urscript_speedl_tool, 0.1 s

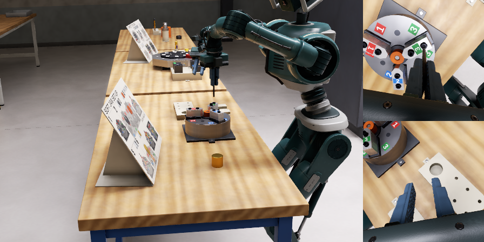R 65 493 2154, -26 77 -58, -91 1 42, 26. L 126 491 1939, 0 100 0, 92 0 39, 6. Base. Camera 692, -1 32 95, 100 2 0

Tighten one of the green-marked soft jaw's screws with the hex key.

speedl(in_tool([0.000, 0.000, 0.000, 0.00, 0.00, 0.00]), a=5) # right
rq_move(195) # right
speedl(in_tool([-0.006, 0.007, 0.005, 0.00, -0.01, -2.24]), a=5) # left
rq_move(255) # left
set_base([0.000, 0.000, 0.00])
